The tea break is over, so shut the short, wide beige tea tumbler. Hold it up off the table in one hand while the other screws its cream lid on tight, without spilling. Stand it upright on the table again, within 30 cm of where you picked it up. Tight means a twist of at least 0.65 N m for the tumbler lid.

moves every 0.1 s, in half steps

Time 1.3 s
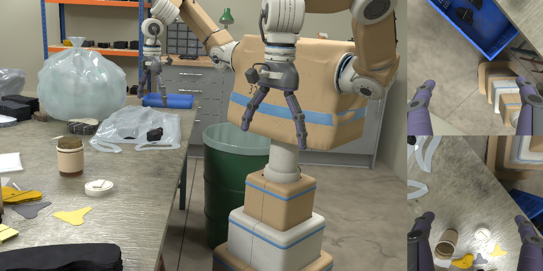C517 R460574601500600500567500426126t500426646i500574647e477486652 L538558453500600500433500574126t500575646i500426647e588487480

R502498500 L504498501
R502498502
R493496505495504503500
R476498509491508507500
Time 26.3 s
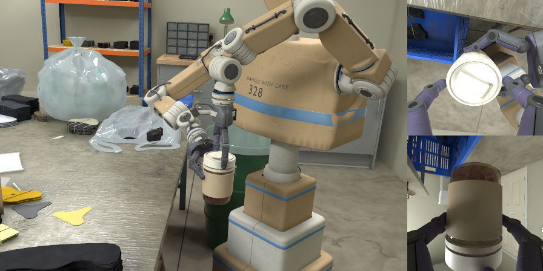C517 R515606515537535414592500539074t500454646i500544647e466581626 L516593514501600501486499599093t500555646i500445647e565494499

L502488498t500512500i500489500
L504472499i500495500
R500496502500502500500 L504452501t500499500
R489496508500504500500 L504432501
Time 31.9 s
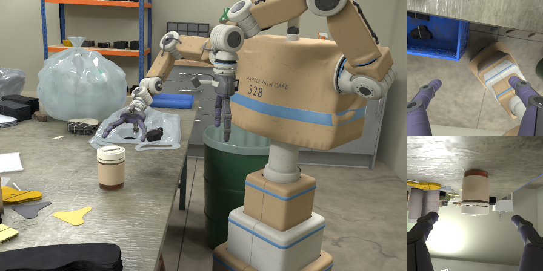C517 R437607591486541410599500485120t500432646i500568646e474535682 L516574514501600501486499599110t500563646i500437647e572484503

hold
hold
hold
hold
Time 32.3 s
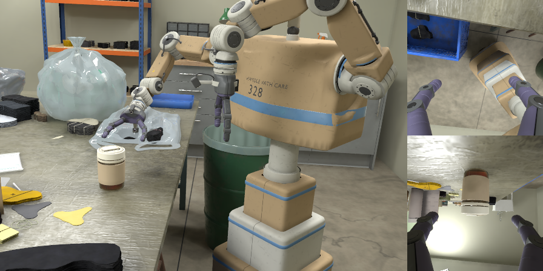C517 R437607591486541410599500485120t500432646i500568646e474535682 L516574514501600501486499599110t500563646i500437647e572484503

done
